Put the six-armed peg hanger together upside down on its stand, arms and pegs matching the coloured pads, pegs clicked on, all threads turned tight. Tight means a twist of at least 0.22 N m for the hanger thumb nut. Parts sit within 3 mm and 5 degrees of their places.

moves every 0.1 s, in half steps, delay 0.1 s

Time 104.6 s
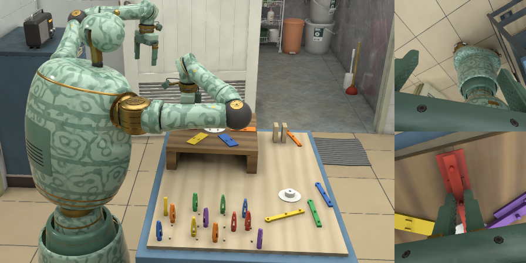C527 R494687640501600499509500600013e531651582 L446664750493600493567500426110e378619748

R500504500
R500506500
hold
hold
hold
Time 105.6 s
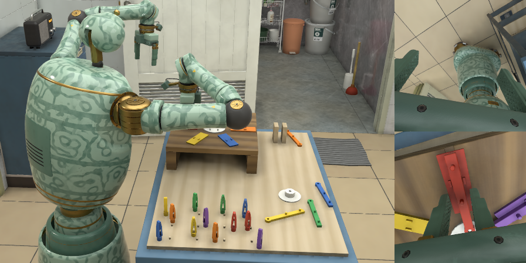C527 R495685639501600499510501599028e531649581 L446664750493600493567500426110e378619748

R543466454500554500500
R562486432502578500500
R578504417502596500500
R583512410500604498500
R584516408500606500500
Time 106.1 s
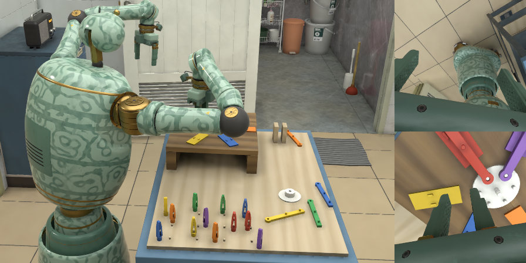C527 R510680623500600500569500572028e524650554 L446664750493600493567500426110e378619748

R584516408500606500500
R584516408498606500500
R584516408498606500500
R585516410498606498490
R586516408498606498500
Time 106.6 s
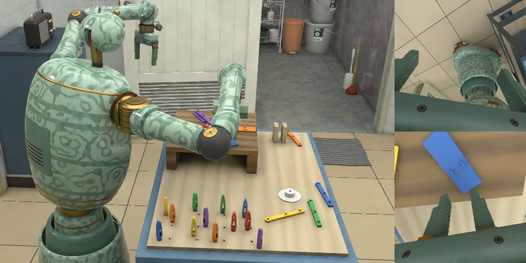C527 R532684599499600500598501482028e508653533 L446664750493600493567500426110e378619748

R586516408500606498500
R586516408500606500500
R586518408498606500500
R587518411498606500500
R588516409498606500500e509508504
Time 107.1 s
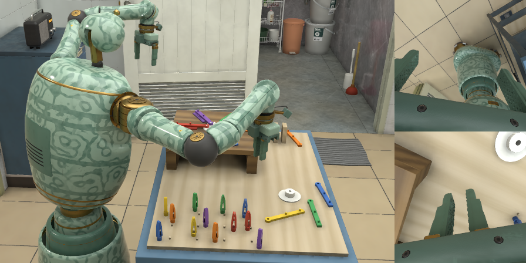C527 R555689574499600500538501408018e503652528 L446664750493600493567500426110e378619748

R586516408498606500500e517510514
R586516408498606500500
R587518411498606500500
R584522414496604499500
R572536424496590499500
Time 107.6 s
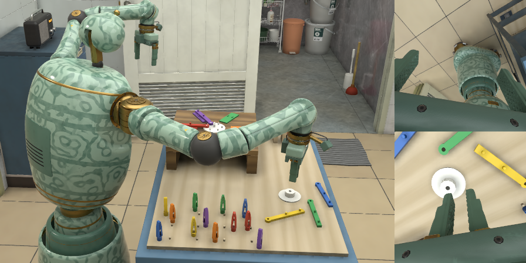C527 R578693549499600501444500417018e511654536 L446664750493600493567500426110e378619748

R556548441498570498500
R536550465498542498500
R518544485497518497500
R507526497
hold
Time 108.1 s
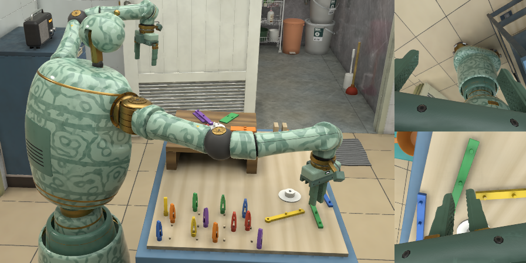C527 R588705538500600500413500450018e517656543 L446664750493600493567500426110e378619748

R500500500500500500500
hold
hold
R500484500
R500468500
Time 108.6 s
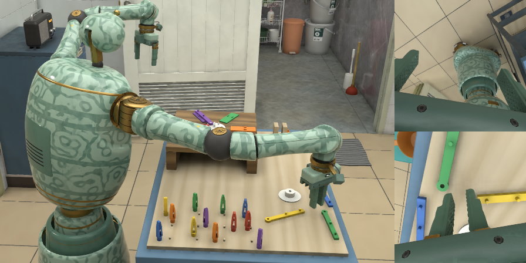C527 R589705538500600500413500450018e517655543 L446664750493600493567500426110e378619748

R500462500
R498466500
R498480500
hold
hold
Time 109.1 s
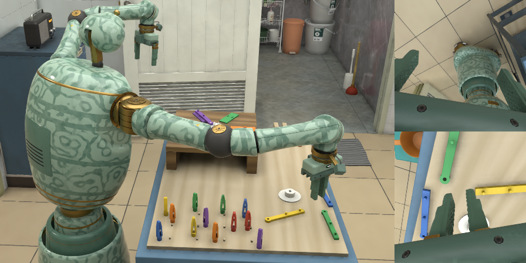C527 R589698538500600500413500450018e518654544 L446664750493600493567500426110e378619748

hold
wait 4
B498498504
B491492517
R498500498 B482484534
B475477549
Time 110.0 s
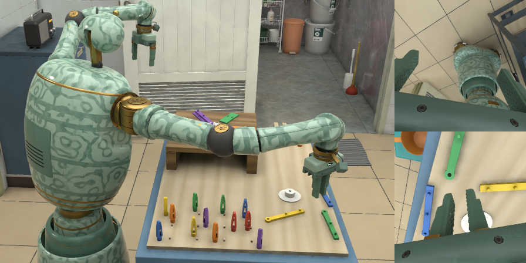C527 R592698544500600500416500446018e520654545 L439664748493599493571500430110e371619742

B471472557
B470472558
B473475552
B479481540
B488489524
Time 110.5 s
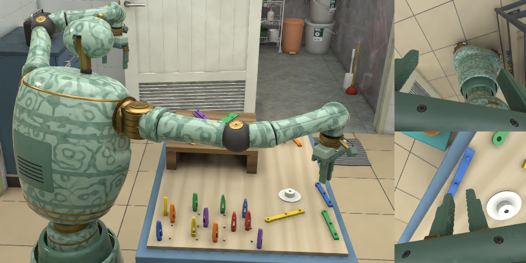C527 R601698564500600500428500430018e531654552 L411664734495600492583500445110e345619716

hold
hold
hold
hold
hold
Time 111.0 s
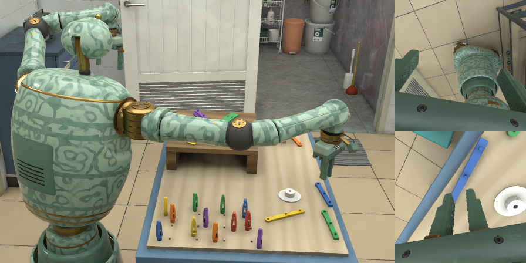C527 R601698566500600500429500429018e531654553 L409664734495600492584500446110e344619714

hold
hold
R495498474500514500510
R492500445500528500500
R486500413500544500500
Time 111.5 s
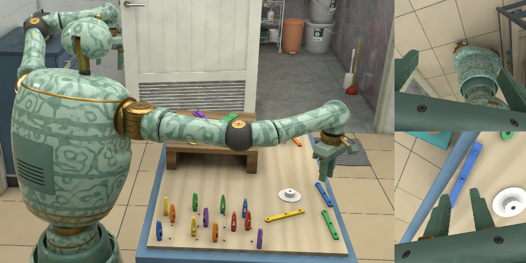C527 R601698560500600500422500437028e530654550 L409664734495600492584500446110e344619714

R482500394500558500500
R481500381500564500500
R481502381500564500500
R484514398500554500500
R489526420500542500500
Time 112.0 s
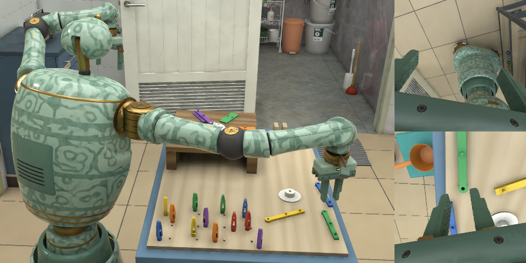C527 R596699531500600500401500487028e525653539 L409664734495600492584500446110e344619714

R494532452500526500500
R496532479500512500500
R497520493
R498506498
hold
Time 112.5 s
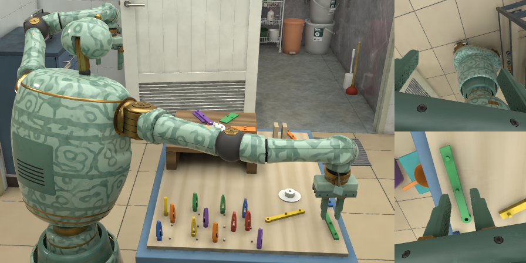C527 R595706524500600501400500499028e524654539 L409664734495600492584500446110e344619714

hold
R504504493498498500500
R506510489498494500500
R506518493
R503524497
R500524498
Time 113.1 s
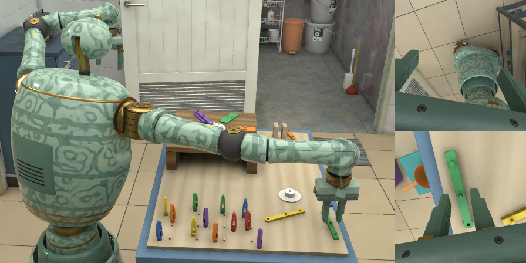C527 R596709523500600500400500496028e527655542 L409664734495600492584500446110e344619714

R498518500
R498508500
hold
hold
R500500500500500500472
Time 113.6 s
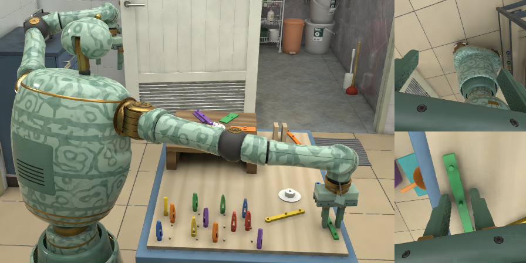C527 R596712523500600500400500497028e526655542 L409664734495600492584500446110e344619714

hold
hold
hold
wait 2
R497472505500496500500
R491444514500492500500
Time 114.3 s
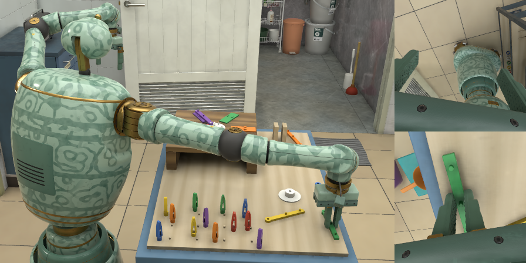C527 R596710523500600499400500495013e526655541 L409664734495600492584500446110e344619714

R480430536500480500500
R468428561502466500500e464490449
R456438587502454500500e465496453
R446456605502444502500
R440470616500438502500
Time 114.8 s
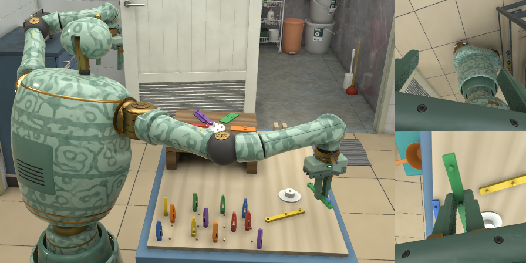C527 R587694541501600499407500462013e517652529 L409664734495600492584500446110e344619714

R437476619502436502500
R437478619502436502500
R439480620502436502500
R438480622502434502500e518504520
R438480622502434502500e526508530
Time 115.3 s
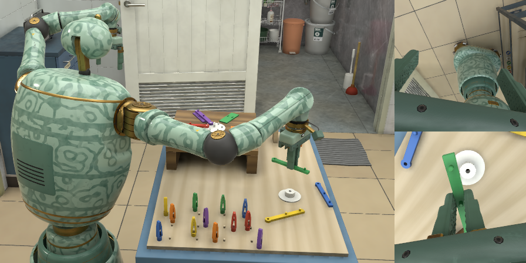C527 R571688573501600499444499417013e517651529 L409664734495600492584500446110e344619714

R438478622502434500500
R438478622502434500500
R439480620500436502500
R439480620500436502500
R439480620502434502500
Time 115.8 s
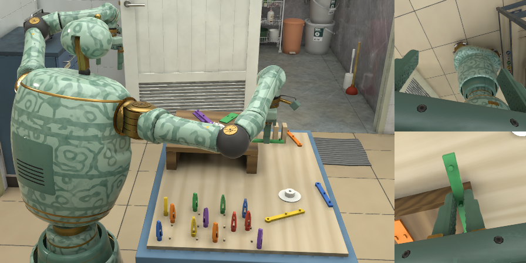C527 R556683606501600499501499400013e528653544 L409664734495600492584500446110e344619714

R439478620502436500500
R441478620502436500500e532486595
R441478618500436500500e524464597
R442478616500438500500e515460600
R442484614502438500500e508470602
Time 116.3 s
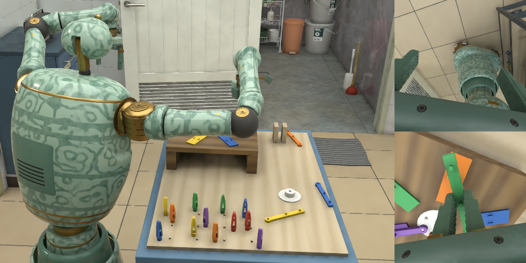C527 R540677638500600499557499418013e535648571 L409664734495600492584500446110e344619714

R449502599502446500500
R460524579502458500500
R475540550502474500500
R489544522502488500500
R497530505
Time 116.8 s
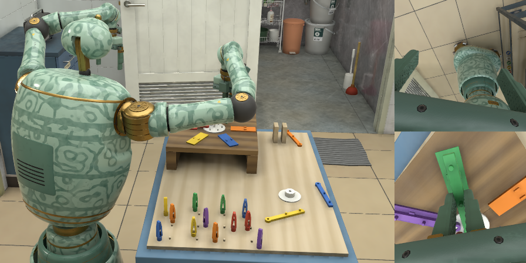C527 R531684656501600499581499442013e536649587 L409664734495600492584500446110e344619714

R500512500
hold
hold
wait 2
R498500498500498500500
R498504500
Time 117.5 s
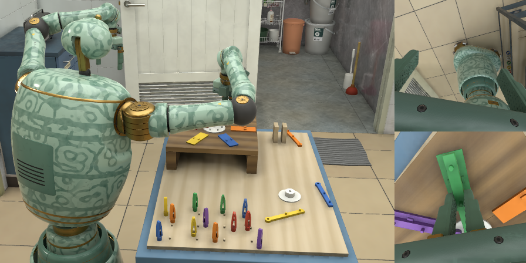C527 R531686656500600500582500442013e536650587 L409664734495600492584500446110e344620714

R498508500500498500500
R498510500
R498510500500498498500
R500510500
R500506498500502500500
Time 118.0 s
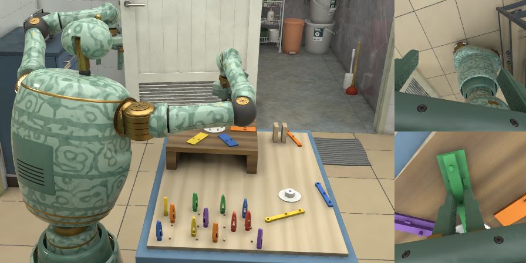C527 R530688656501600500583499444013e536651587 L409664734495600492584500446110e344619714

R502506498
R502508498
R500500498500500500500
R500494498
hold
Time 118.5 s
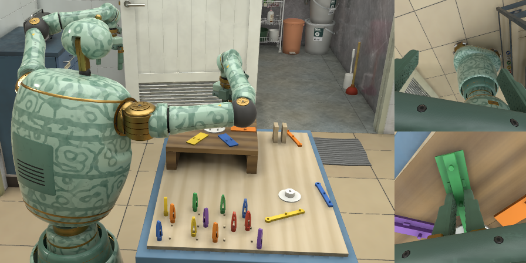C527 R531688656501600500582500443013e536651587 L409664734495600492584500446110e344620714

hold
hold
hold
R500498498498502500500
hold
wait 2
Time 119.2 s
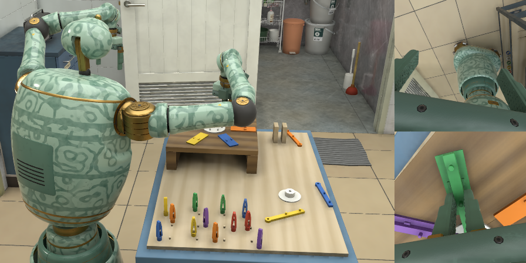C527 R531688656501600500582499442013e536651587 L409664734495600492584500446110e344620714

R500500498
hold
R500502498
R500504498
R500504498
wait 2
R500500498500500500515
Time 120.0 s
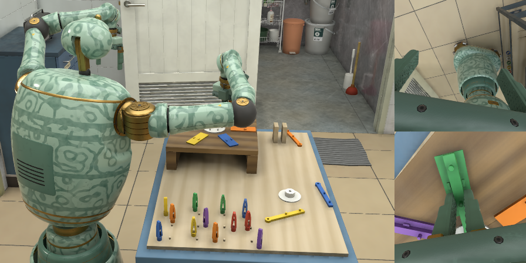C527 R531689656501600500582499442013e536652587 L409664734495600492584500446110e344620714

hold
R500498498
hold
R498494500
R501476496
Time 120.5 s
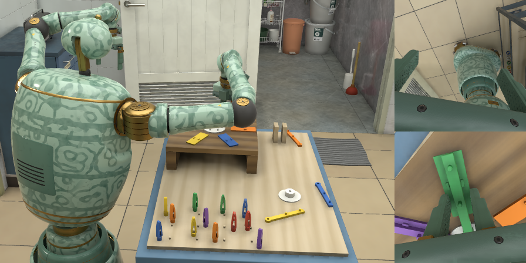C527 R531689656501600500582499442028e536651587 L409664734495600492584500446110e344620714

R506456489500498500500
R521456470500494500500
R538468447500488500500
R558490423500482500500
R572506407500480500500
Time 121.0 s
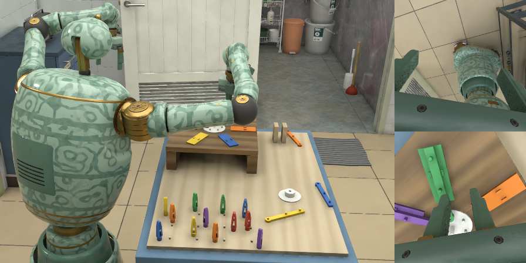C527 R539681645501600500586499449028e536647577 L409664734495600492584500446110e344620714

R577516400500478500500
R578518398500478500500
R578518398500478500500
R578518398500478500500
R577518400498478498500
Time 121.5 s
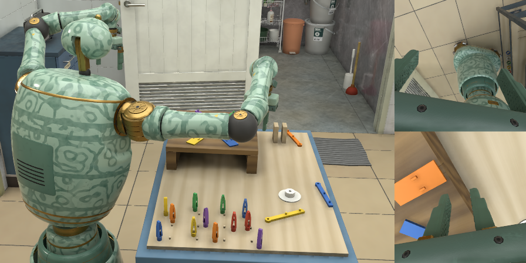C527 R560685618500600500595500468028e532650555 L409664734495600492584500446110e344620714

R577518400498478498500
R578518398500476500500
R578518398500476500500
R577518400498478498500
R579518401498478498500
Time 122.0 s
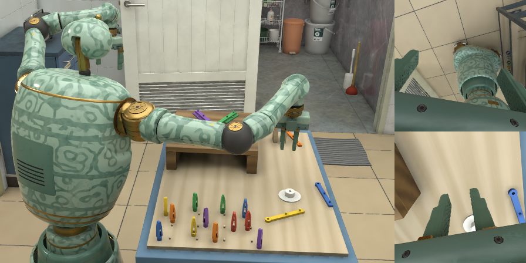C527 R581691591500600500599500489028e528653545 L409664734495600492584500446110e344620714

R579520401498478498500
R577524402498478498500
R566536416498482498500
R551548435498486498500
R531550464500492498500
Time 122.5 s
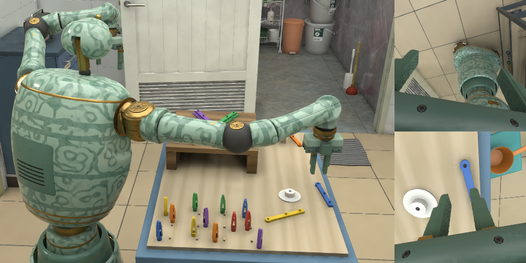C527 R599700567499600500600501507028e530653549 L409664734495600492584500446110e344620714

R516544485500496498500
R507526497
R502508500
hold
hold
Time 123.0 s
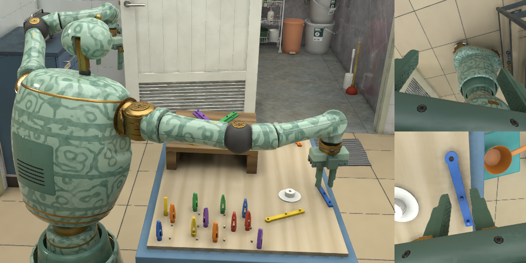C527 R601706565500600500600500509028e530654550 L409664734495600492584500446110e344620714

hold
hold
hold
R500498502
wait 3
R498516502500498500500
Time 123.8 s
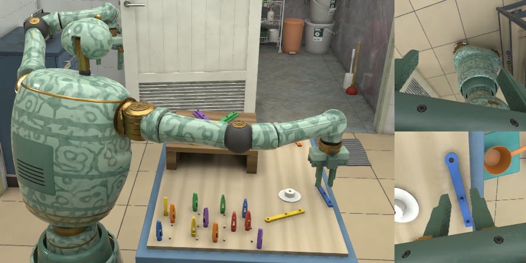C527 R601706565500600500600500509028e530654550 L409664734495600492584500446110e344620714

R497534503
R497532503
R500520502
R498508500
hold
